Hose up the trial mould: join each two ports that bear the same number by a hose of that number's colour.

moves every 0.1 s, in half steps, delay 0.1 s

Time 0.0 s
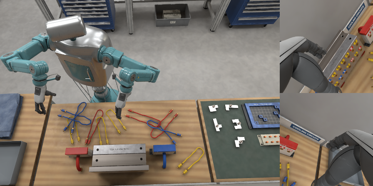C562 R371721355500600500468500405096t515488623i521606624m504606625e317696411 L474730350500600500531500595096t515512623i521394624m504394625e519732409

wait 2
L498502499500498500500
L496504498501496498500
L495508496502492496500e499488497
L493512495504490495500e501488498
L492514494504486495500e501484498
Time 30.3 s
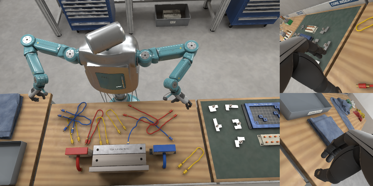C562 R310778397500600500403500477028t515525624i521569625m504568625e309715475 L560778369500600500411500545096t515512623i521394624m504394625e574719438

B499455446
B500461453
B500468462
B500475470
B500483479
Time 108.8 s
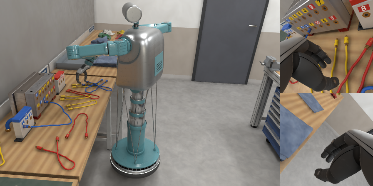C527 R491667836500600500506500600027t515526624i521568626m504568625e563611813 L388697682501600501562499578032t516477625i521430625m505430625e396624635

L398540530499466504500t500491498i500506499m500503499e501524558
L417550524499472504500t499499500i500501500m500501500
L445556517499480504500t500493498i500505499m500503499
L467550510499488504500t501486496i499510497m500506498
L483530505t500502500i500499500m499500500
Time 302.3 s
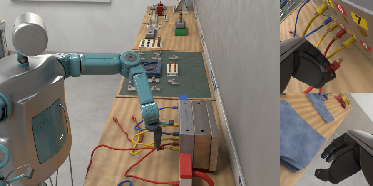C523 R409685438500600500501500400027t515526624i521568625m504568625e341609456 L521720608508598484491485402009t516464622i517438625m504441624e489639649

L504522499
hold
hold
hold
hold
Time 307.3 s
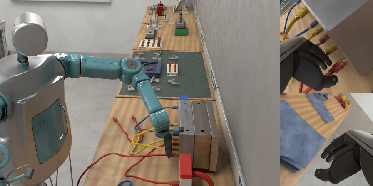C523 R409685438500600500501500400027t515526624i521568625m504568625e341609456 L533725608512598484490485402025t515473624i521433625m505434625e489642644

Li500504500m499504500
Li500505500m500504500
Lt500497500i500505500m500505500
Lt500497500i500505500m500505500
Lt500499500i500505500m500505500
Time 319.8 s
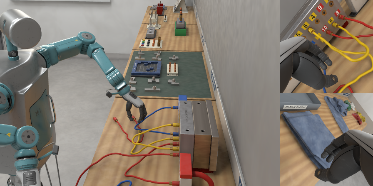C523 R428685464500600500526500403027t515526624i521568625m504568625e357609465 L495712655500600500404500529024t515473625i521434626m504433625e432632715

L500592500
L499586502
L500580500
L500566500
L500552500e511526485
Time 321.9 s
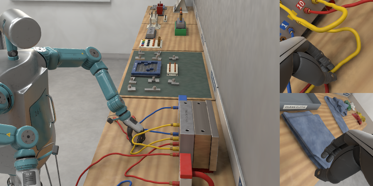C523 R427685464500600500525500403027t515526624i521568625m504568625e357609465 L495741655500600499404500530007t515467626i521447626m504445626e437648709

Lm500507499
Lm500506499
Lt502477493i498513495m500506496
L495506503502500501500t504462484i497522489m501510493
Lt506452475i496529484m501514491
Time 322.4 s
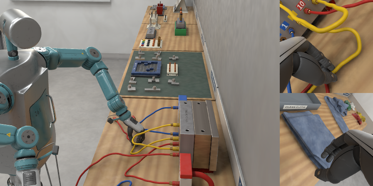C523 R427685464500600500525500403027t515526624i521568625m504568625e357609465 L496741655500600500404500530005t515468626i521449626m504448626e437648709

hold
hold
hold
hold
hold
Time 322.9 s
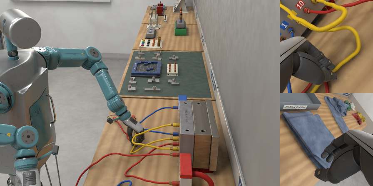C523 R427685464500600500525500403027t515526624i521568625m504568625e357609465 L495741655500600500405500530003t516466626i522448626m507448625e437648709

hold
L500502500500498500500
L497484489500492500500
L494460473500486500500
L490442464501482498500
L487440462501478498500
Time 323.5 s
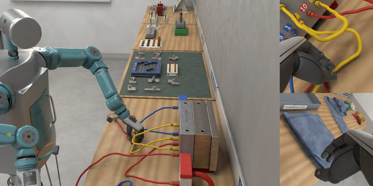C523 R428685464500600500525500403027t515526624i521568625m504568625e357609465 L494734651500600500402500521003t516466626i522448626m507448625e438646709

L483446461500472500500e516486488
L479454460500470500500
L475472465500468500500
L471492472500466500500
L467516479500466500500
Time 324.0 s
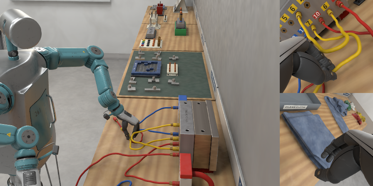C523 R428685464500600500525500403027t515526624i521568625m504568625e357609465 L488725642500600500400500493003t516466626i522448626m507448625e442646704

L466534489502468501500
L465552498502470501500e511538472
L468560503500474500500e506540475
L471558506500478500500e500538481
L477550507500484500500e496532486
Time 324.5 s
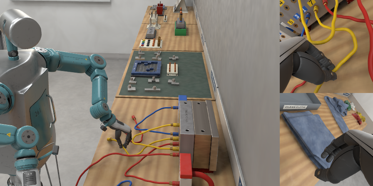C523 R428685464500600500525500403027t515526624i521568625m504568625e357609465 L480737641500600500405500468003t516466626i522448626m507449625e444656698

L486530504500492500500
hold
hold
L502502501501508503500
L501502503501516503500
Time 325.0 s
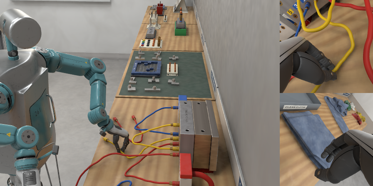C523 R428685464500600500525500403027t515526624i521568625m504568625e357609465 L478741642500600500406500466003t516466626i522448626m507449625e443658697

L503502503500520500500
L503502505500522500500
L503502505500522500500
L503502505500522500500
L503502505502520501500
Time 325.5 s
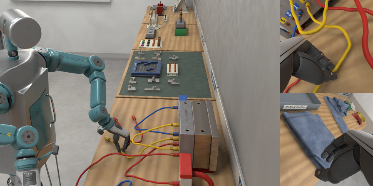C523 R428685464500600500526500403027t515526624i521568625m504568625e357609465 L479741642500600499401500483003t516466626i522448626m507449625e441656701

L503502503502518501500t505455477
Lt503469486i497518491m497505495
Lt500496496i499491500m497486499
L499502502500502500500t499517499i499477500m499473500
Lt499523499i499475499m499475500
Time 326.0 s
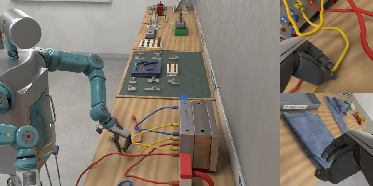C523 R428685464500600500525500403027t515526624i521568625m504568625e357609465 L479741642500600500400500491013t516466624i522441626m505437625e441655702

Lt499523500i500475498
Lt500510500i499481497m499494500
L502500501i499488497
Li500499500
Lt500499500i500505502
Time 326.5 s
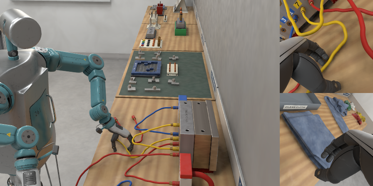C523 R428685464500600500525500403027t515526624i521568625m504568625e357609465 L479741643500600500400500491055t515487624i521413623m504421625e441655702

L502500501501500498500i501507502
L502496501500500492500i500505501
L502492501501500484500
L504490501502500480500e498508499
L504492499502500480500
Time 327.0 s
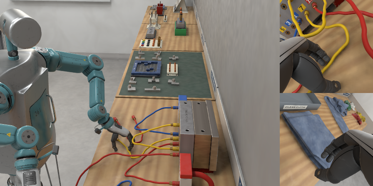C523 R427685464500600500525500403027t515526624i521568625m504568625e357609465 L480739643510600501401510491051t515486624i521420625m504421625e440656702

L504492499502500480500
L504492501502500480500
L504492501502500480500
L504492499502500480500
L504492499502500480500
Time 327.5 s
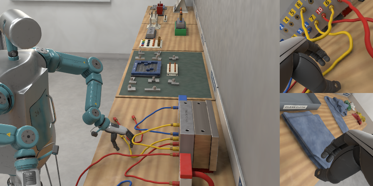C523 R428685464500600500526500403027t515526624i521568625m504568625e357609465 L482737643528596503404528492051t515486624i521420625m504421625e439660702

L504488501502500480500
L504466501500500485500e501490504
L502444501500500492500
L502428501
L500422500
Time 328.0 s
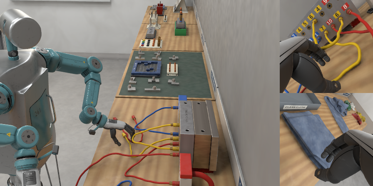C523 R428685464500600500525500403027t515526624i521568625m504568625e357609465 L483726643538592503408538492050t515486624i521422625m504421625e438657704

L502420501e498458520
L502422501e499460516
L502430501e498466514
L500444500e498472512
L501468498
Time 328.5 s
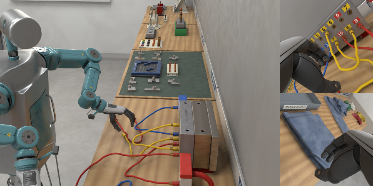C523 R428685464500600500525500403027t515526624i521568625m504568625e357609465 L483707643538592503408538492051t515486624i521421625m504421625e437648709

L500490500
hold
L500500500
L500496500500502500500t500498500i500503500m500503500
L497474497499506502500t500492500i500508500m500508500
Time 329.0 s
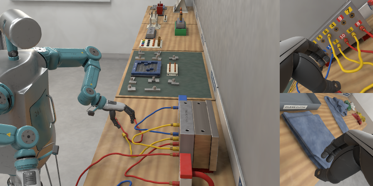C523 R428685464500600500526500403027t515526624i521568625m504568625e357609465 L483706643538592503408538493050t515486624i521421625m504421625e437647709

L494452492499512504500t500488500i500512500m500512500
L491456481500528508500t500489500i500510500m500510500
L488474471502544515500t501492499i500505499m500503499
L483486467503552518500t500501500i500501500m500502500
L475492465503554516500t500501500e476466522
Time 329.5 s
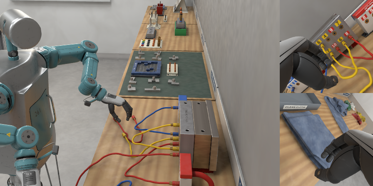C523 R428685464500600500525500403027t515526624i521568625m504568625e357609465 L480697637529596495406529520026t515473624i521433625m504432625e432639715

L464496466503554516500t501487497i500509498m500506499
L458498466505554516500t500499500i500501500m500501500
L459500464507554517500t500494499i500503499m500502499
L463500463508554515500t499505502i500496502m500498501
L466500462510554514500t500503501i500498501e524466482
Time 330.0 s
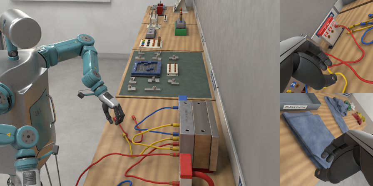C523 R428685464500600500525500403027t515526624i521568625m504568625e357609465 L469697628511599491425514564019t515469623i521436625m504435625e430632717

L469500463511552512500e534460473
L473500466512546510500e537456469
L477500472510540507500e535460469
Re499498502 L482498478509534505500e527472473
L484496483507526504500e519488481
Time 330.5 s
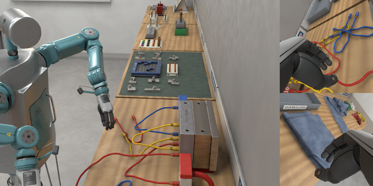C523 R428685464500600500525500403027t515526624i521568625m504568625e357609465 L462697620501600498455502589024t515473624i521434625m504434626e438622709

L490498491503514503500
L497498497502506501500
hold
L500500500500500500500
L500506500
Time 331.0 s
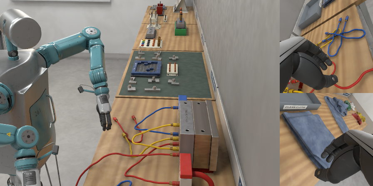C523 R428685464500600500525500403027t515526624i521568625m504568625e357609465 L461696619500600500461500592024t515473624i521434625m504434626e440622708

L500530500
L500556500
L500578500
L500586500
L500588500
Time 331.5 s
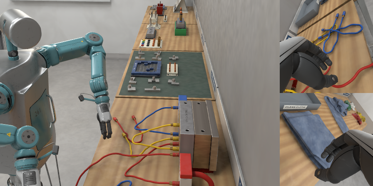C523 R428685464500600500526500403027t515526624i521568625m504568625e357609465 L461711619500600500461500592024t515473624i521434625m504434626e442632706

L500588500
L499584502
L499576502
L500562500
L500550500
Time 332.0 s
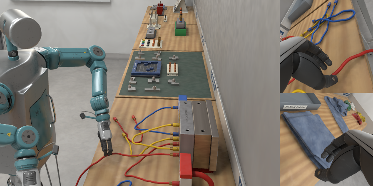C523 R428685464500600500526500403027t515526624i521568625m504568625e357609465 L461732619500600500461500592024t515473624i521434625m504434626e443647703

L500542500e501526490
L500538500e501522490
L500524500
hold
hold
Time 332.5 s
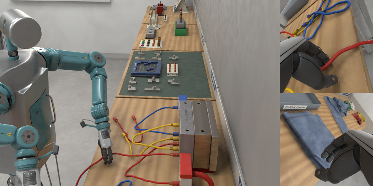C523 R428685464500600500525500403027t515526624i521568625m504568625e357609465 L461740619500600500461500592024t515473624i521434625m504434626e443651701

Lt500497500i500503500m500503500
Lt500494500i500505500m500506500
Li500505500
Lt500495500i500506500m500506500
Lt500496500i500506500m500506500
Lt500496500i500506500m500506500
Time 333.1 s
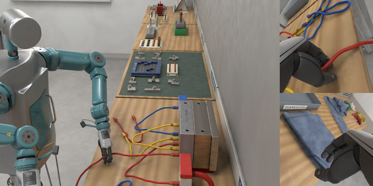C523 R428685464500600500525500403027t515526624i521568625m504568625e357609465 L461740619500600500461500592010t515466624i521441626m504442626e443651701

Lt500496500i500506500m500506500
Lt500496500i500506500m500506500
Lt500495500i500505500
Lt500495500
Lt500495500i500505499m500504500
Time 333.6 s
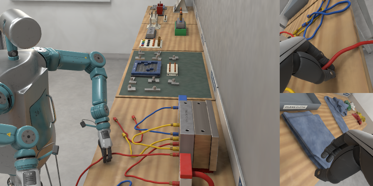C523 R428685464500600500526500403027t515526624i521568625m504568625e357609465 L461740619500600500461500592000t515460625i521448626m504449626e443651701

Lt500494499i500506498m500504499
Lt500494499
Lt500493499i500503499
Lt502484494i498511495m501505497
Lt504470485i497522490m501510494
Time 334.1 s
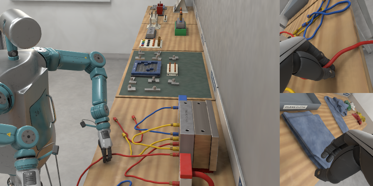C523 R428685464500600500526500403027t515526624i521568625m504568625e357609465 L461740619500600500461500592000t515458625i522449626m504452625e443651701

Lt506459475i496529484m501515491
Lt506461476
Lt506463477
hold
hold
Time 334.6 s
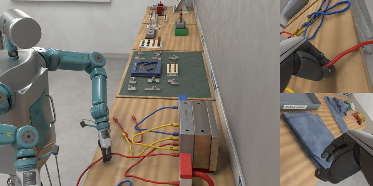C523 R428685464500600500525500403027t515526624i521568625m504568625e357609465 L461740619500600500461500592000t514455624i522451625m505455624e443651701

L502498501
L508476502500492500500m501512493
L516450503500484500500
L522432505500478500500
L522428505500474500500t506464478
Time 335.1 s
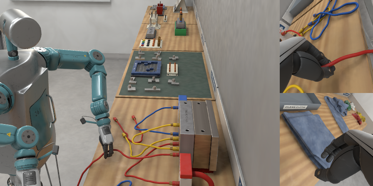C523 R428685464500600500525500403027t515526624i521568625m504568625e357609465 L463731619500600500452500588000t514455623i522451625m504456624e442648704

L526426504500472500500
L526426504500470500500e500468508
L528428504502468501500
L530430505502466501500
L532434506500464500500
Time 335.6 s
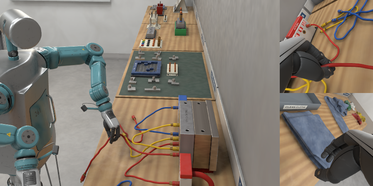C523 R428685464500600500525500403027t515526624i521568625m504568625e357609465 L471712621500600500429500571000t514454623i522450625m504456624e441640707

L532440506500464500500
L532450506500464500500
L532458504500464500500
L528468504500468500500
L524478503500474500500
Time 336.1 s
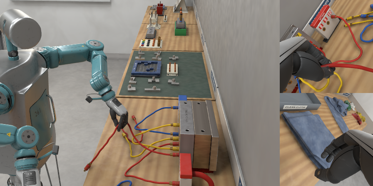C523 R428685464500600500525500403027t515526624i521568625m504568625e357609465 L479699622500600500410500544000t514454623i522451625m504456624e444637704

L516488503500484500500
hold
hold
hold
hold
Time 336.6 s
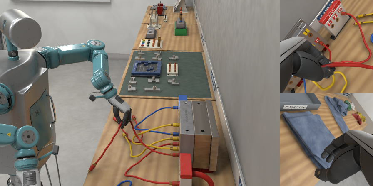C523 R428685464500600500526500403027t515526624i521568625m504568625e357609465 L481697622500600500407500538000t514454623i522451625m504456624e444636703

L506502502500486500500e507498492
L515500507500472500500
L520500508500462500500
L520500508500458500500
L522500509500458500500
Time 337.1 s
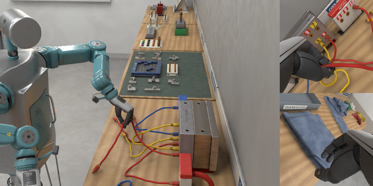C523 R428685464500600500525500403027t515526624i521568625m504568625e357609465 L484698624500600500401500514000t514454623i522451625m504456624e447637699

L522500509500458500500e520502469
L522500509500456500500e521500467
L523500507502458501500e520502469
L519500506502464501500e517504472
L515500507501472498500e513502479
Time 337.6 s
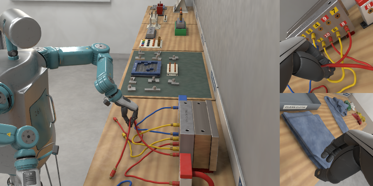C523 R428685464500600500525500403027t515526624i521568625m504568625e357609465 L490698626499600500403499476000t514454623i522451625m504456624e452638692

L507500504501484498500
hold
L500498500
L500498500500500500500
hold
